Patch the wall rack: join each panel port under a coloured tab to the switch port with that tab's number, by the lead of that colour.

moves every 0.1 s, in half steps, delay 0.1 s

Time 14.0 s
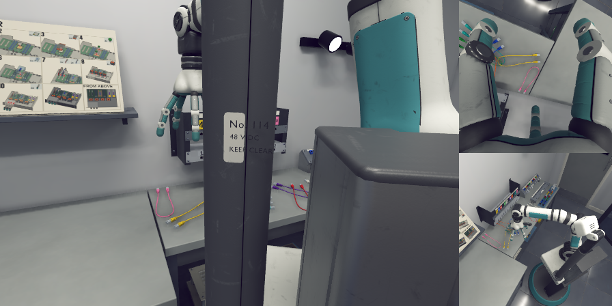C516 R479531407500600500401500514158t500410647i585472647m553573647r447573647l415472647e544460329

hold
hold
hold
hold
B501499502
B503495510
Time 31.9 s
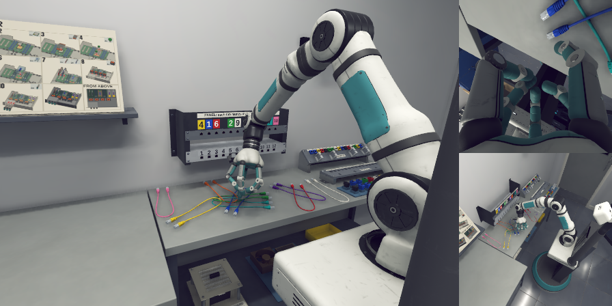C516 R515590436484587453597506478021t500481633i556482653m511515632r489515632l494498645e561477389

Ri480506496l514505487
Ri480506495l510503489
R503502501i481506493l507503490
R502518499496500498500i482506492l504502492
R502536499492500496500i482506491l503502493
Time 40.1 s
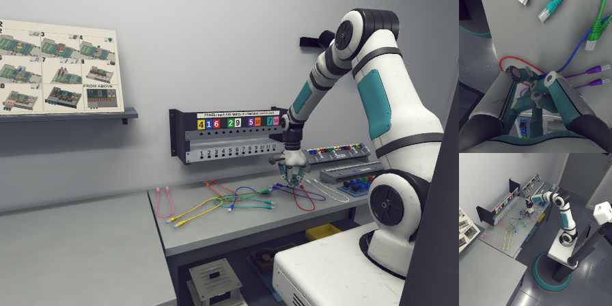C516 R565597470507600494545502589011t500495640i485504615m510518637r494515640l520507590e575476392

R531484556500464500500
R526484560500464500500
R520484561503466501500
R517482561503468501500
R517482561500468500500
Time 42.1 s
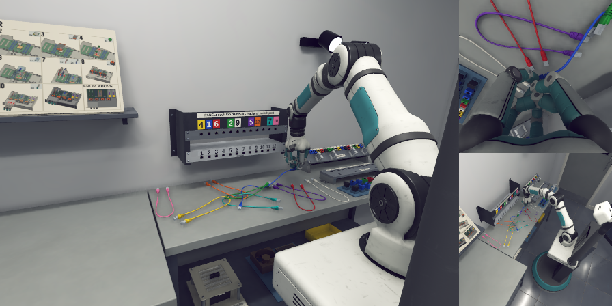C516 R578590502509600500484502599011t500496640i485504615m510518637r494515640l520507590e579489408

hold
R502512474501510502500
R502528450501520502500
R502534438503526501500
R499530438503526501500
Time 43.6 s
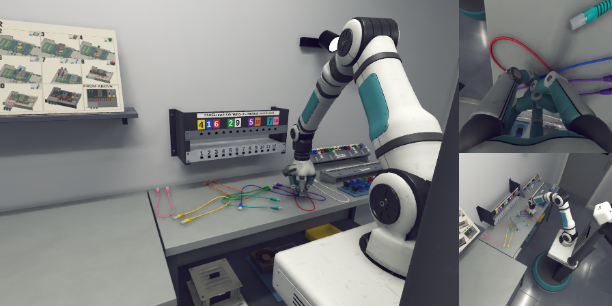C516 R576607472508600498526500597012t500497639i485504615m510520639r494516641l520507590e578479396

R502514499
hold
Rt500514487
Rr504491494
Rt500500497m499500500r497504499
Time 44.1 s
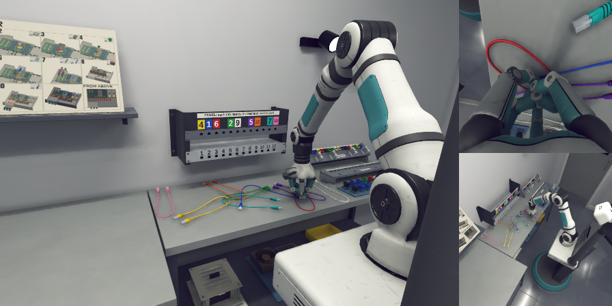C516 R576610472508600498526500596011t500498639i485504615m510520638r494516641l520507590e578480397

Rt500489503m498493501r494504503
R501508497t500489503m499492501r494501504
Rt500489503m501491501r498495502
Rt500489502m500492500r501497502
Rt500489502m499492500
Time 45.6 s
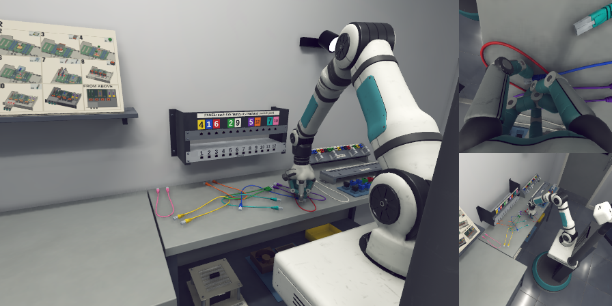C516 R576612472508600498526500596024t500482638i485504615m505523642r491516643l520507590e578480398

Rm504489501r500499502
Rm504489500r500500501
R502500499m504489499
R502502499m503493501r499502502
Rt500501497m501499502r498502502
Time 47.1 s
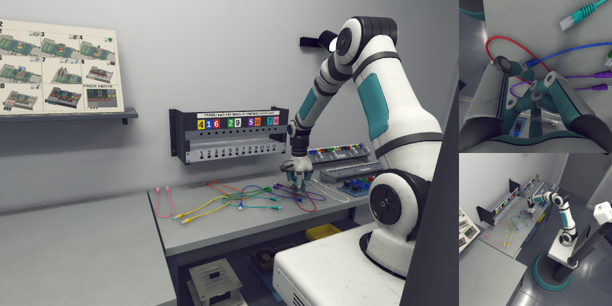C516 R573604473509600497526500596019t500484636i485504615m510515646r490515646l520507590e577478395

R457456526
R457456526498500497500t500499502
R462460526t500499502
R477476516499500498500t500498502
Rt500498502
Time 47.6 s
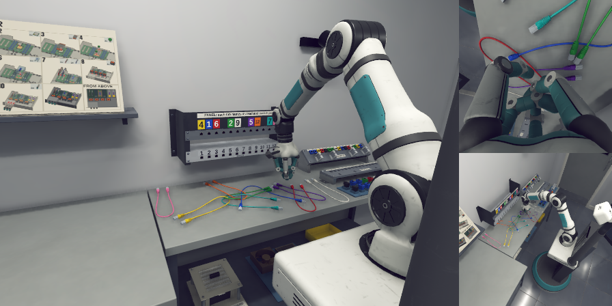C516 R561591482513599496526500596017t500483640i485504615m510513646r491513646l520507590e572480397

Rt500499501
Rt500502497
Rt500501498
hold
R499500498500498500500t500513493i516495519m492490488r507489488l485495534
R492504498501484502500t500510493i573477538m495493487r504493487l432477563
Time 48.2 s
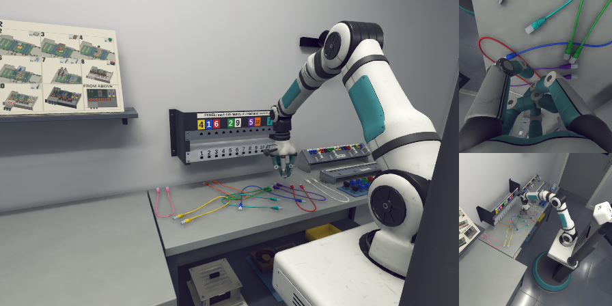C516 R560591482513599496526500596018t500482640i485504615m510513646r491513646l520507590e571480397

R482508498502470503500t500504494i619462516m500500492r501498488l369457538
R477510499502464506500t500497495m502505494r496504495
R476510500502462506500t500494497m504506497r496506497
R476510500502462506500t500493499m504506497r496506498
R477508499499464506500i512496491m503504499r498503498l491497492
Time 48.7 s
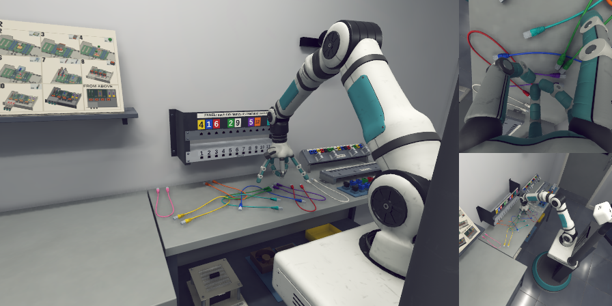C516 R555593483511599500501500600013t500486633i599467640m508511634r491512634l398467638e570480396

R477508499499464506500t500497501i509497493l493498494
R477510499499464506500t500499500l496499496
R477510499499464506500
R477510499499464506500i501500499l496499496
R476510500499464506500l498499498
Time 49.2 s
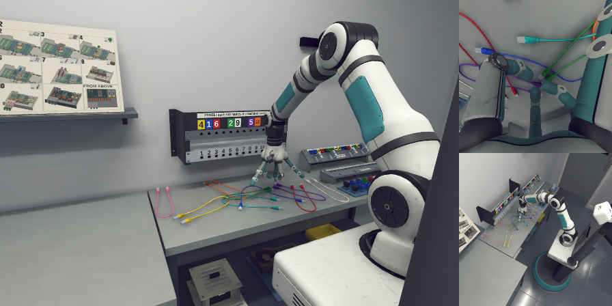C516 R548596483506600502468500595021t500481633i612463629m511515633r489515633l391465633e568481397

R476510500499464506500
R477510501497464507500l498499498
R480508499496466505500l496499496
R489504498498480501500
hold
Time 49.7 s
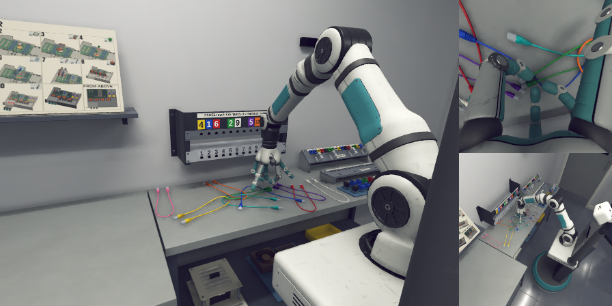C516 R542599483500600500439500579021t500481633i611464631m511515633r489515633l391465633e566483399

R502498499501500502500l498499498
hold
hold
Ri506498494l496499496
Ri497501503l508503506
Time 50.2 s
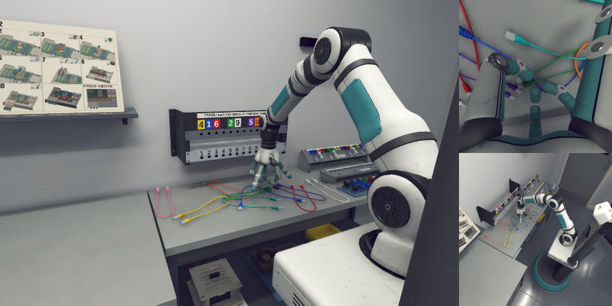C516 R541599483500600501436499577021t500481633i611464631m511515633r489515633l391465633e566483399

Ri493503506
Ri491503508l518506512
Ri492503506l519506511
Ri493502505l519506510
Rl520506508
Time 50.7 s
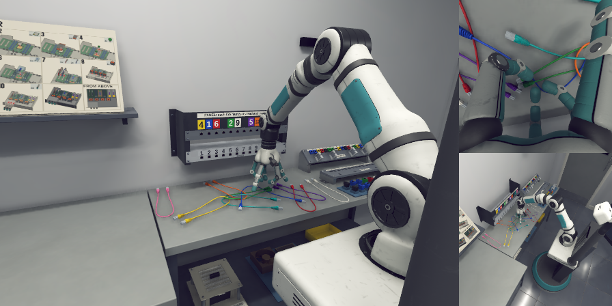C516 R541599483500600501436499577021t500481633i605466636m511515633r489515633l411471647e566483399

Ri494502503l521507506
Rl521507505
Ri496501502l521507504
Rl521507502
Rl521507500
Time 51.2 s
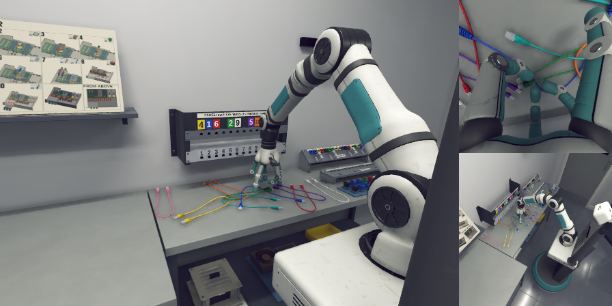C516 R541599483500600501436499577021t500481633i597469641m511515633r489515633l438480656e566483399

Ri493502504l521507499
Ri490503504l521507497
Ri480507508l521507496
Ri480507507l521507494
Ri480507506l520506493
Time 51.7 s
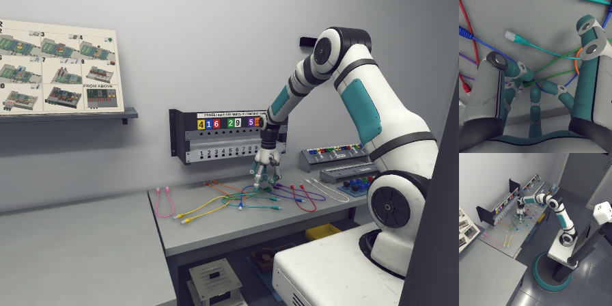C516 R541599483500600501436499577021t500482633i589471645m511515633r489515633l469490656e566483399

Ri480507504l519506491
Ri479507502l519506490
Ri479506501l518506489
Ri479506499l517505488
Ri480506498l512504490
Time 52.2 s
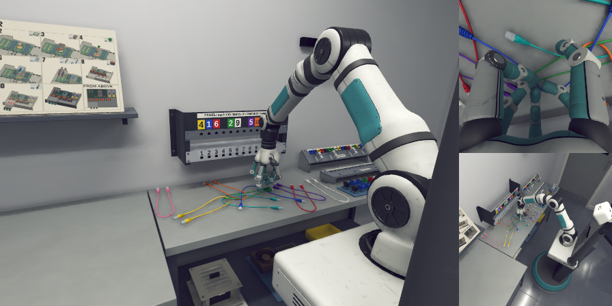C516 R541599483500600501436499577021t500481632i555482652m511515633r489515633l501500643e566483399

Ri480507496l508503492
Ri481507495l505502493
Ri481506494l504502493
Ri482506492l504502494
Ri482506491l503502493
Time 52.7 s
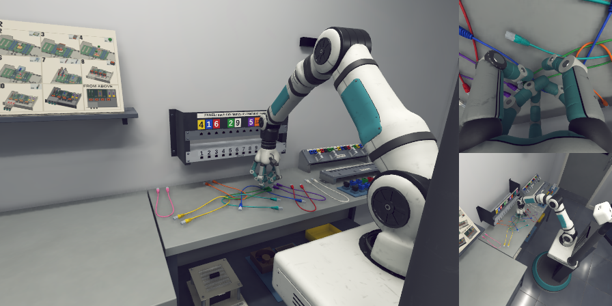C516 R541599483500600501436499577022t500481632i528491648m511516633r489515633l513503632e566483399

Ri483505490l503502493
Ri484505489l502502494
Ri485505488l502501493
Ri486505487l502501493
Ri487505486l502500493
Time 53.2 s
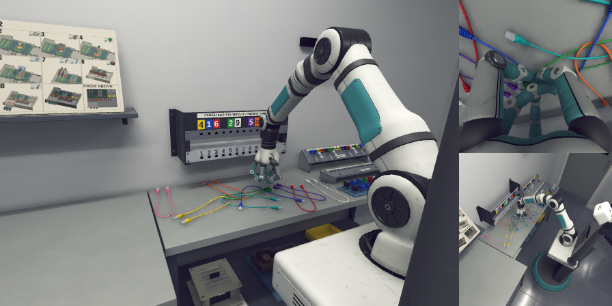C516 R541599483500600501436499577022t500481632i502499634m511516633r489515633l519507620e566483399

Ri488505486l501500493
Ri488504486l501499494
Ri488504485l500499494
Ri489504485l500499494
Ri489504485l499498495
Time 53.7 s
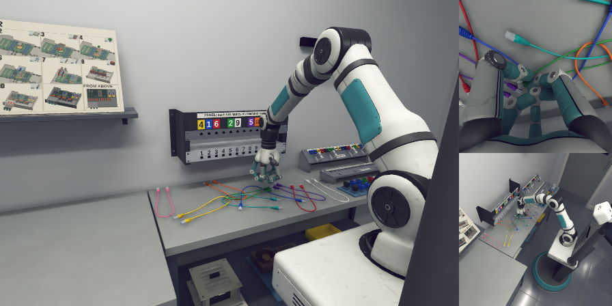C516 R541599483500600501436499577022t500481632i493502625m511516633r489515633l522508605e566483399

Ri491504485l498498496
Ri492503487l498498496
Ri494503488l498498497
hold
R495510503
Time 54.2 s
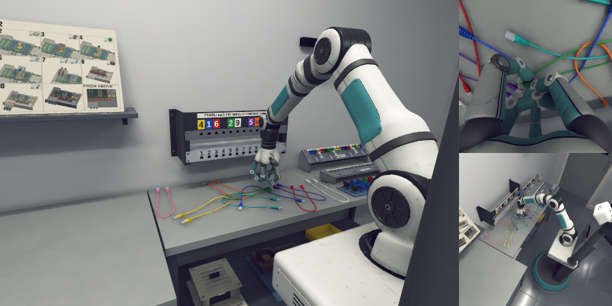C516 R541599483500600501436499577022t500481633i486504616m511516633r489515633l521508591e566483399

R487528509l499499503
R483538511
R486536507
R492530503
R498526501
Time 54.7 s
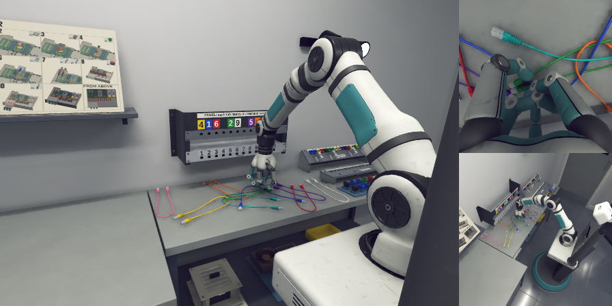C516 R538606485500600500437500577022t500481632i486504615m511516633r489515633l521507589e564488403

R500522500
R502516499
R502512499
R502510499
R502510499
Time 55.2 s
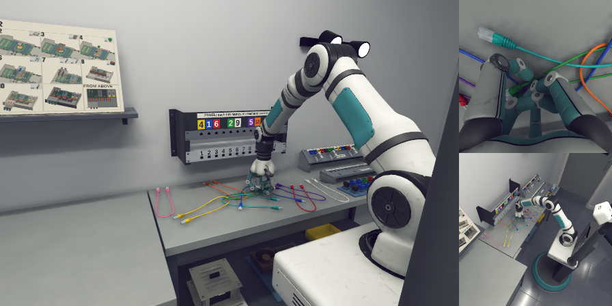C516 R537612485500600501436499577022t500481632i486504615m511516633r489515633l521507589e563490405

R502508499
hold
R502500499
hold
hold
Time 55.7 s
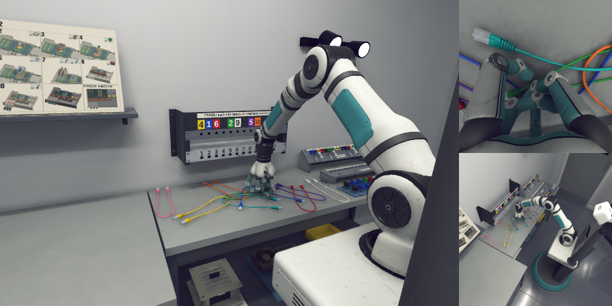C516 R537614485500600501436499577022t500481632i486504615m511516633r489515633l521507589e563491406

hold
hold
hold
Rt500503501m497496500r503496500
Rt500514504m495493501r505493501
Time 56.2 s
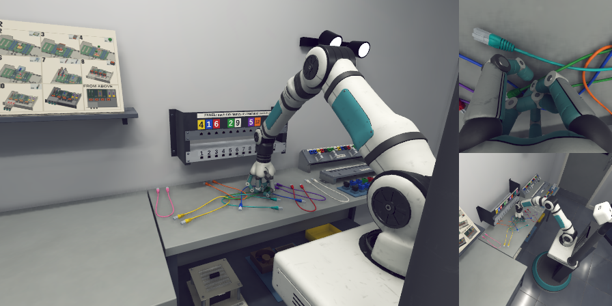C516 R537614485500600501436499577022t500481633i486504615m511516633r489515633l521507589e563491406

Rt500519496m495493501r505493501
Rt500523486m495493500r505493500
Rt500524480m494491497r506492497
Rt500523480m494491497r507491496
Rt500523480
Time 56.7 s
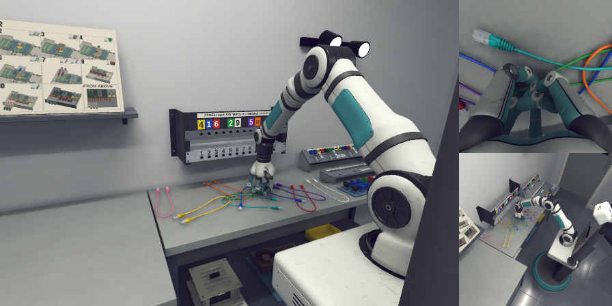C516 R537614485500600501436499577002t500496634i486504615m507510635r493510634l521507589e563491406

Rt500523479m494490495
Rt500523479r507489493
R502504499t500523478m494489494r506488492
Rt500523476
hold
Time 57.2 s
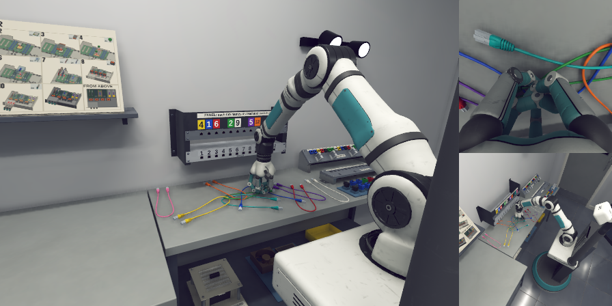C516 R537613485500600501436499577002t500502635i486504614m507510637r494511636l521508589e563491406

Rr505486491
Rt500523474
Rt500523475
Rt500522478m494488494
Rt500522479
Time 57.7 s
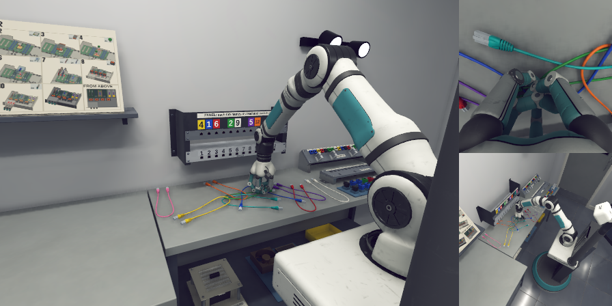C516 R537613485500600501437499577004t500502635i486504614m507511637r494513637l521508589e563491406

R501504497t500518484
R501504497497500499500
R501498497t500519483
R501490494t500519482m494488493
R501482494500502500500r505484489
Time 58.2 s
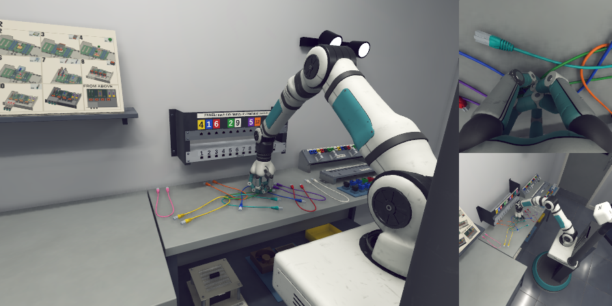C516 R537613485500600500437500577005t500503637i486504614m507512639r494514639l521508589e563491406

R503474493500508500500t500519481m493488493r505485490
R503474486500522500500
R501480477500542500500t500519483
R503488472500556500500t500518484
R505492468500562500500
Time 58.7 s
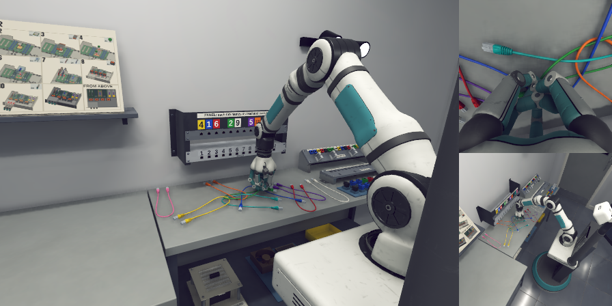C516 R537608483500600500446500584006t500503638i486504614m507513640r494514639l521508589e563487402

R504496466500562500500
R502494467500562500500
R500496468500562500500
R500494471500562500500t500518482
R497496471500562500500
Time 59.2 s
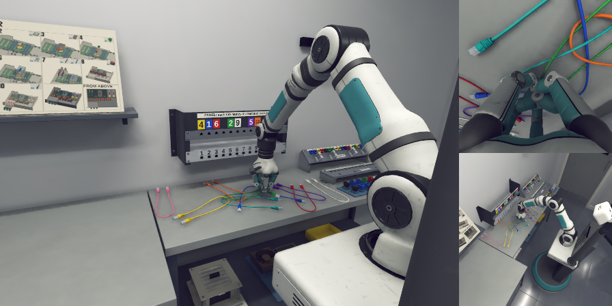C516 R538607474500600500506500600008t500504638i486504614m507514641r494515640l521508589e564482397

R494496470500562500500
R490496471500562500500t500517485
R488496472500562500500
R488496472500562500500
R488498472500562500500
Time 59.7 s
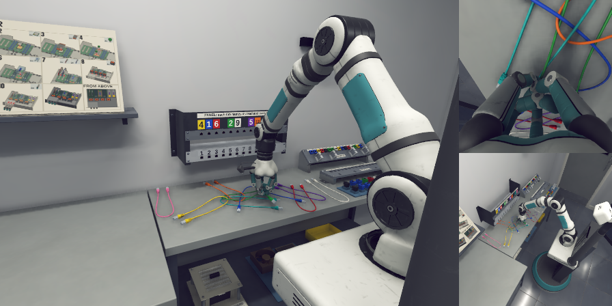C516 R535606466501600500559500581008t500504638i486504614m507514641r494515640l521508589e564479393

R486500473500562500500
R489506473498560501500t500517483
R490514478498548501500
R495520486500528500500t500517481
R498524494500512500500
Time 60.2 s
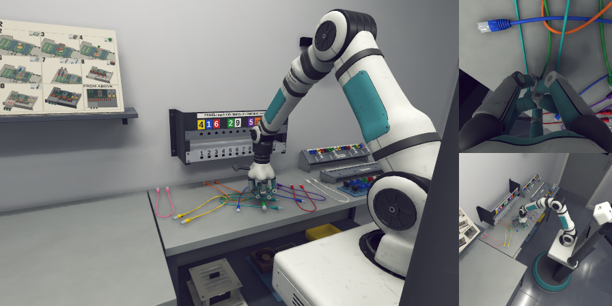C516 R532608459500600499592500539008t500505638i486504614m507514641r494516640l521508589e562477390

R502524496500504500500t500517484
R502520499t500517485r505484489
hold
hold
hold
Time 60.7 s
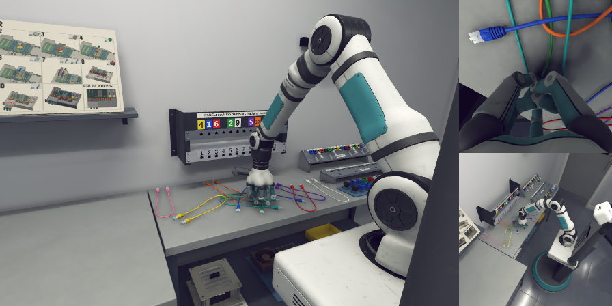C516 R531612459501600500594500534008t500504638i486504614m507514640r494515640l521508589e561479392

Rt500492504m502502498r500492500
Rt500489504m505504500
Rt500489504m506504500r498490500
Rt500489503m503504502r497489499
Rt500489503m500501502r497489499
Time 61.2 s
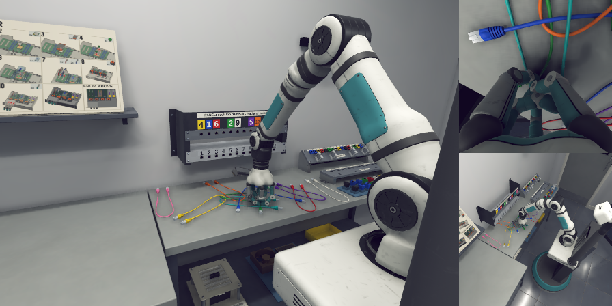C516 R532612459501600500594500534007t500497640i486504614m511517640r494510641l521508589e561479392

Rt500489502r497490499
R502506496t500489502m496498502r497494501
Rt500489502m495497501r498503504
Rt500489501m494497501r498513507
hold
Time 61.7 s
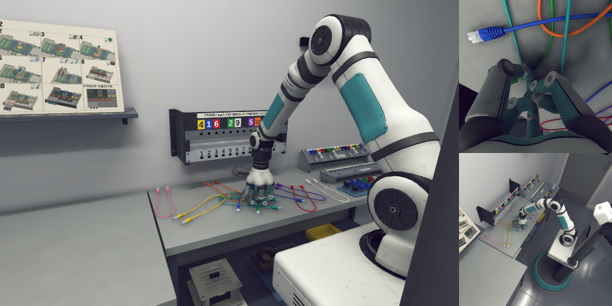C516 R531612459500600500594500534011t500485641i486504614m509515641r492500641l521508589e561479392

Rt500497503m504504501r498516507
R503508498500500500500t500501503m507504500r500518507
Rt500504503m508502500r500518507
Rt500504502m504502500r500518506
Rt500503501m500501500r498516506
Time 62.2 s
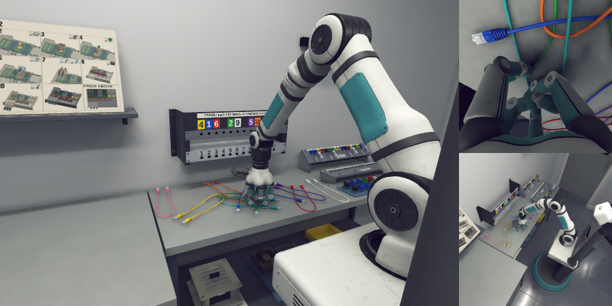C516 R531612459500600500594500534016t500481643i486504614m511516641r495509643l521508589e561479392

Rm498501501r496515506
hold
hold
R507510500
hold
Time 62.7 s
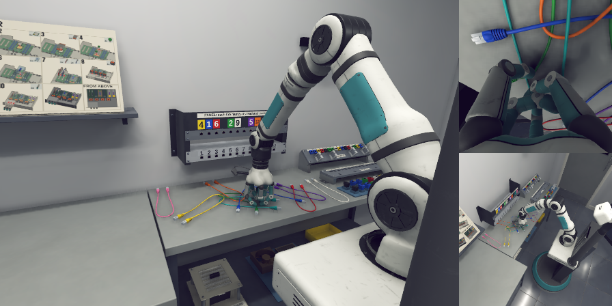C516 R531612459500600500594500534015t500485643i486504614m511517642r497511643l521508589e561479392

R509512499
R509512499
R509512499
R509510499
R509504499
R509494499
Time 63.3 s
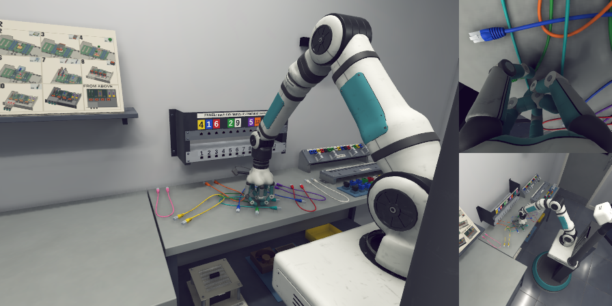C516 R531612459500600500594500534015t500485643i486504614m511517642r497512643l521508589e561479392

R509480503498496501500t500493501r492500504
R513468508497490499500r490496503
R522464519497478499500t500495501m499499501
R523472520496476498500t500499500m498496501r500497499
Rm497494500r503500499
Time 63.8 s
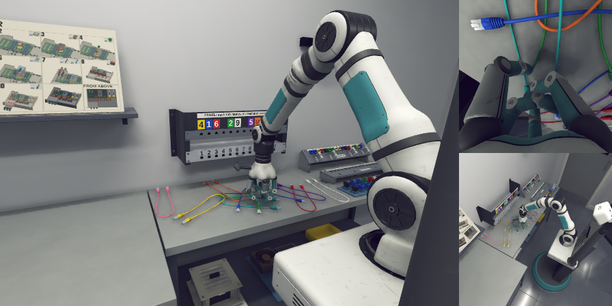C516 R534606461501600498591500541024t500478644i486504614m511517643r487513648l521508589e563477391

Rm498495501
R502500499500498500500r502500499
R502498499m500500502
Rm501501503r501500500
Rm501501502
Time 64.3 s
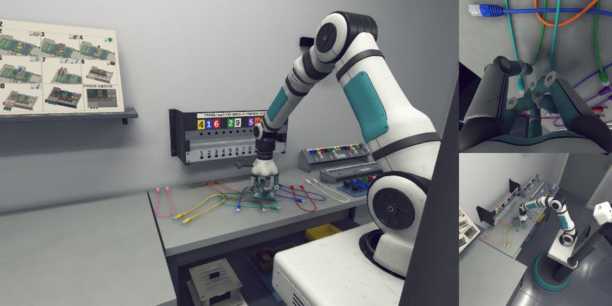C516 R536605463502600497588500547019t500479644i486504614m508512645r490513646l521508589e564478391

hold
R502496499
R501490502500496500500
R506482508500490500500
R517476518497478499500
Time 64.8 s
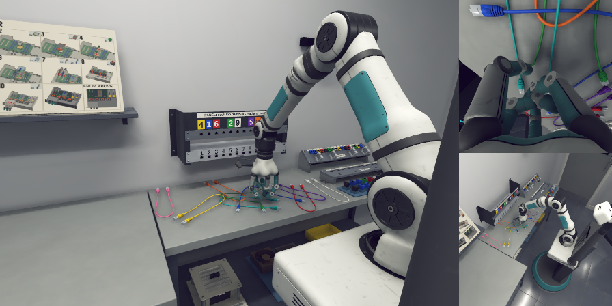C516 R536604463502600497588500547020t500479644i486504614m509513647r490513647l521508589e564478391

R528474527495470496500
R533476531494466494500
R533474531495464496500
R530474530495464496500
R530474530496466493500
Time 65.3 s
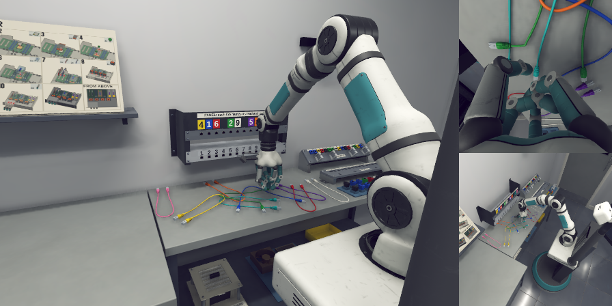C516 R541598469505600494574500567020t500479644i486504614m509513647r490513647l521508589e566479393

R530474530496466493500
R527476525497470495500
R517486515498482497500
hold
hold
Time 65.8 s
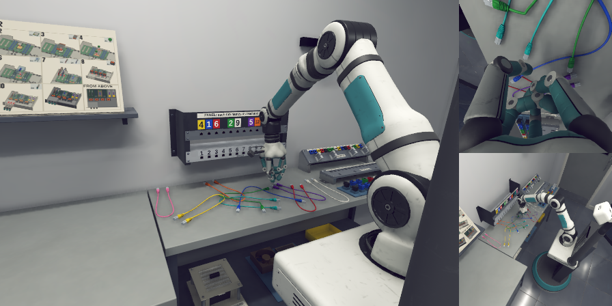C516 R549592477512599493551500586020t500479644i486504614m509513647r490513647l521508589e567481396

hold
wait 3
R503500501
hold
hold
hold
